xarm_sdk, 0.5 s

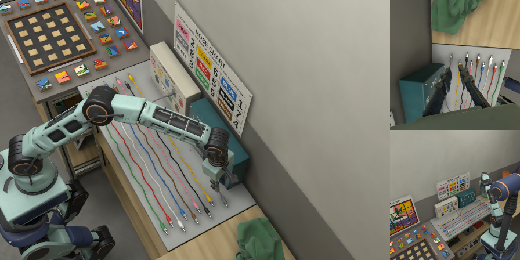R 532 -405 178, 12 -6 -99, -97 -24 -10, 24. Base. Camera -12 -875 1543, 37 42 -83, 81 -58 6
arm.set_servo_cartesian([531.7, -405.2, 177.5, -174.3, -4.8, -76.4])
arm.set_gripper_position(145)
base.move(0.0, 0.0, 0.0)

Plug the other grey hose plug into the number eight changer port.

arm.set_servo_cartesian([559.2, -437.5, 91.0, -176.6, -0.2, -94.6])
